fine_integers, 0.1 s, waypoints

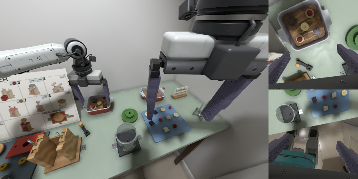R 294 -101 1137, 0 0 -100, 0 -100 0, 128. L 489 219 977, 0 0 -100, 3 -100 0, 128. Base. Camera 156 3 1318, 79 2 -62, 3 -100 0
29395,-10136,113741,31405,4,-9,12800,48918,21938,97677,31408,467,8,12800,0,0,0

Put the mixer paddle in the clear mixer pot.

32532,-15052,111741,31429,-11,-7,10000,45836,24854,96677,30987,5169,25,8800,-1,4,-1
